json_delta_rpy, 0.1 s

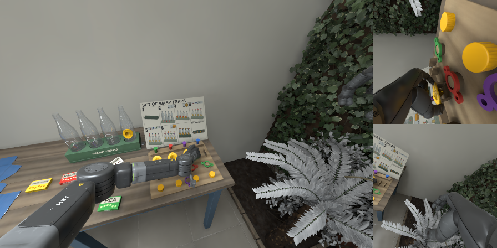R 378 -441 481, 0 0 -100, 100 -8 0, 52, tips 15 13 124, 24 80 125, 7 80 125, -10 40 66, -21 39 59. L 598 -13 42, 67 38 -64, -50 86 -2, 33, tips 15 -14 124, 15 -81 125, 7 -43 67, -10 -40 59, -21 -40 54. Base. Head 0 36. Camera 82 -3 644, 81 0 -59, 0 -100 0

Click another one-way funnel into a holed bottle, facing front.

{"left": {"position": {"x": 0.1, "y": 0.0, "z": 11.0}, "grip": 0.19, "middle": {"middle_x": 0.0, "middle_y": 0.0, "middle_z": -1.9}, "little": {"little_x": -0.5, "little_y": -1.3, "little_z": -1.2}}}
